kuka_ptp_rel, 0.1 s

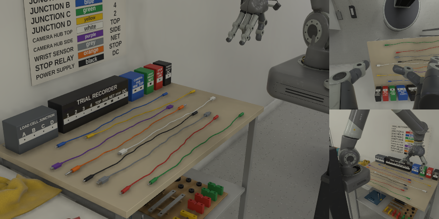R joints 23 16 -10 114 -12 58 -141, 460 -250 340, 0 0 -100, 0 100 0, 61, tips 0 -53 176, 30 121 160, 0 32 161, -30 121 160. Torso joints 944. Base. Camera -428 1274 761, 61 -69 -40, -74 -67 3

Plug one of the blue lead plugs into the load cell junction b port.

GRIP(43.6)
SET_thumb({thumb_x 0.0, thumb_y 4.2, thumb_z -6.1})
